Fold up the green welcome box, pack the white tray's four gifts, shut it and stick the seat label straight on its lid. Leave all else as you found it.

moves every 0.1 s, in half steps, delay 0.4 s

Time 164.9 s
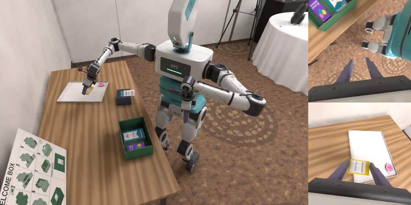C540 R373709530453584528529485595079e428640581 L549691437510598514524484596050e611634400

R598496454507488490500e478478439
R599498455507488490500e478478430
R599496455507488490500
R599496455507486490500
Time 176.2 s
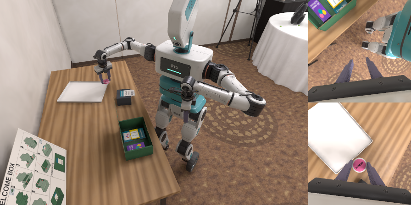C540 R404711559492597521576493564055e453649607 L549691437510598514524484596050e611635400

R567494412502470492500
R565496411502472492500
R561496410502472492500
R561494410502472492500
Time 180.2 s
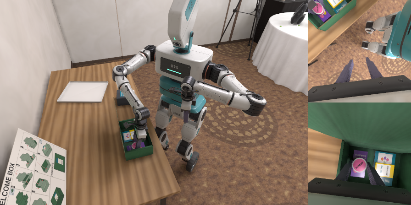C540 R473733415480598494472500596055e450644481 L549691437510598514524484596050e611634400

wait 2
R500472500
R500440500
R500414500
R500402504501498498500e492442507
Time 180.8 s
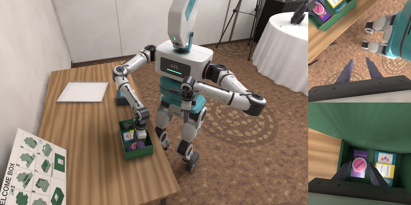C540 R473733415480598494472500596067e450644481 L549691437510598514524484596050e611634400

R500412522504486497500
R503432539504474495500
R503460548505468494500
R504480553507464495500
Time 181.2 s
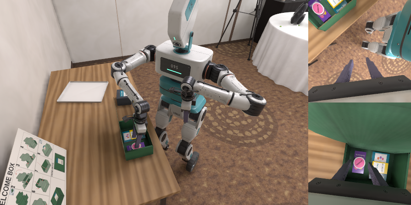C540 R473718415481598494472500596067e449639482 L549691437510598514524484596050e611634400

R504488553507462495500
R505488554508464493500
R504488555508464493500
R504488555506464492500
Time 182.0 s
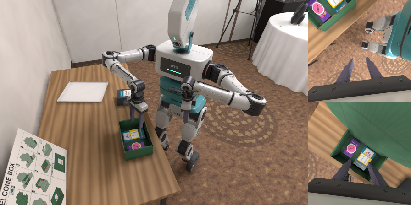C540 R475702436492600494430499571067e435629498 L549691437510598514524484596050e611634400

R504488555506464492500
R504488555507464495500
R504488555507464495500
R503488555508464493500
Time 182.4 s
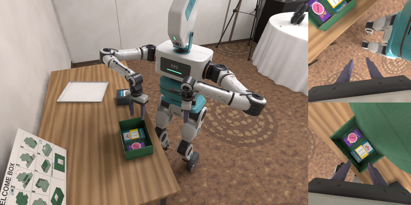C540 R476700448499600497413500548067e429628507 L549691437510598514524484596050e611634400

R502488556508464493500
R504486555505464494500e491494533
R504486555505464494500
R504488557508462493500
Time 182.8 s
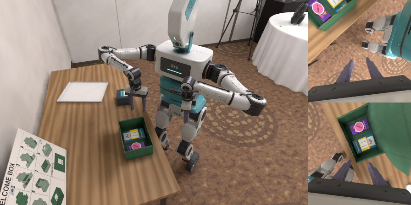C540 R477697461504600501402504522067e425629515 L549691437510598514524484596050e611634400

R502488556508462493500
R503488555507466495500
R503490548506470496500
R503492535504476495500
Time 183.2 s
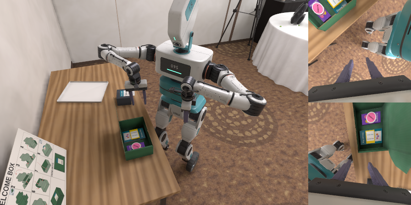C540 R477694473508599507401508494067e422628523 L549691437510598514524484596050e611634400

R500496518
hold
hold
R500500500
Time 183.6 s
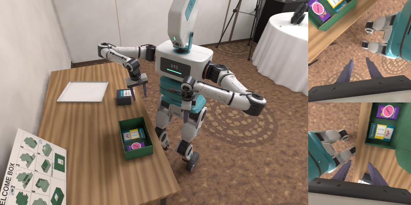C540 R478691485509599513406513469067e420629530 L549691437510598514524484596050e611634400

B500500501
B500500505
B500500514
B500500525
R501500498500498500500 B500500535
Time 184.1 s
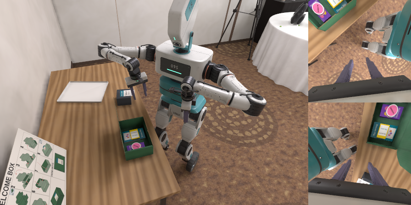C540 R478691486510598514407514467067e420629531 L549691437510598514524484596050e611634400

B500500544
B500500553
L502500501 B500500560
B500500566
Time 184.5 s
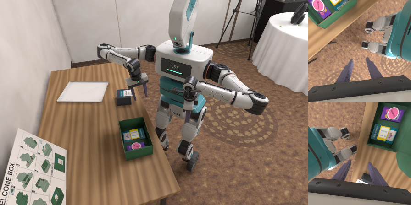C540 R479691483509598515408514463067e420629525 L552691437509598515520484597050e616634402

B500500570
B500500574
B500500577
R503500499 B500500578
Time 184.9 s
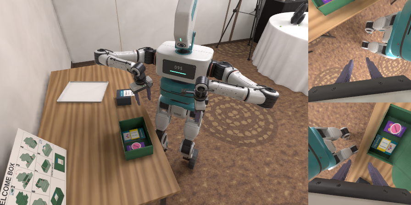C540 R486691472507598516416514448067e421629504 L565691438507599516504484599050e634634414

L502500501 B500500577
R500500500 B500500575
L500500500 B500500571
B500500567
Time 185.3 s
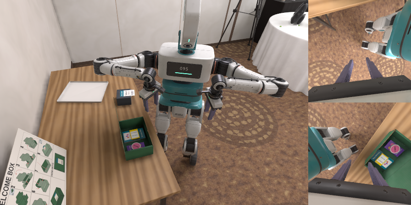C540 R499691458503598517430514430067e428629474 L584691443503599517482484597050e656634435

B500500561
B500500554
B500500546
B500500537
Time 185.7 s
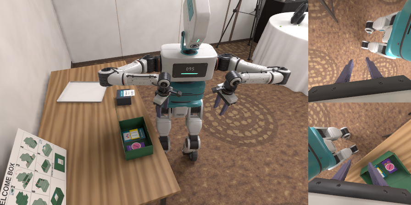C540 R515691447499598518448514416067e442629446 L601691452499599517460484590050e673634462

L498500499 B500500527
R497500501 B500500517
B500500507
B505500501
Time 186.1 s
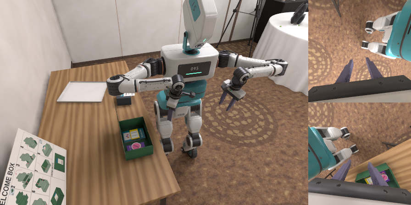C540 R528691442496598517463514408067e456629428 L612691461496599517445484582050e682634483

B516500500
B528500500
B539500500
B548500500
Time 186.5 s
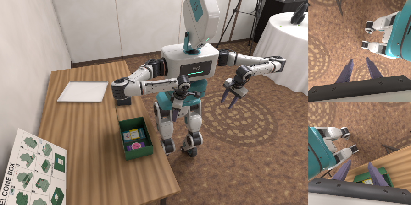C540 R533691440495598517468514406067e462629423 L615691465495599516440484579050e683634491

B556500500
B560500499
B563500499
B563500500
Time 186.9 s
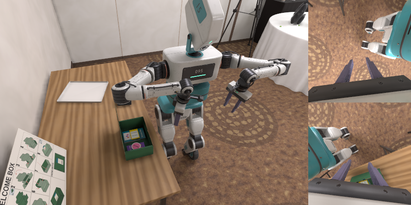C540 R536691430495599516468514406067e465629413 L618691454495599516440484579050e687634480

B561500500
B556500500
B550500500
B541500500
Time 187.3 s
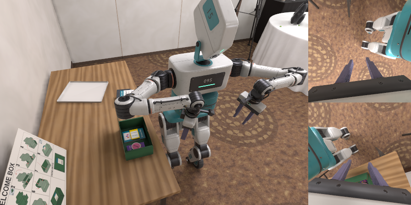C540 R543691404495598517468514406067e472629387 L626691429495599516441484579050e694634454

B531500499
B520500499
L499498502
B500500498
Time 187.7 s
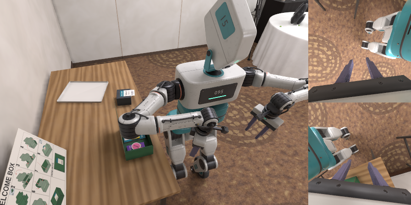C540 R551691380495598517468514406067e479629363 L633691404495598517441484579050e701634430

B499500492
B499500485
B499500478
B499500472
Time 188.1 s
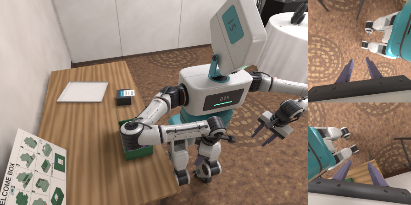C540 R553691370495598517468515406067e482629354 L636691394495598517441483579050e704634420

B499500466
R498500499 B498500461
R498500499500502500500 L498500499 B497500455
L498500499 B497500449
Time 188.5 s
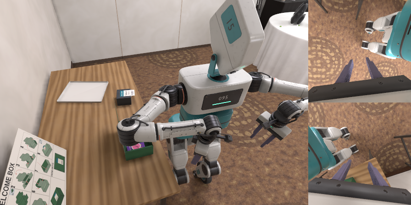C540 R550691372496598517464514408067e478629359 L633691393496598517444484581050e703634415

B497500444
B496501440
B496501436
R499500502 B496500432
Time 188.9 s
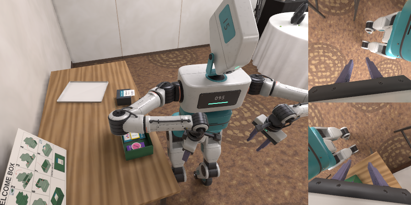C540 R540691377498598517453514413067e467630372 L626691387498598517454484587050e697634401

B496500428
B495500425
B495500423
B495500421
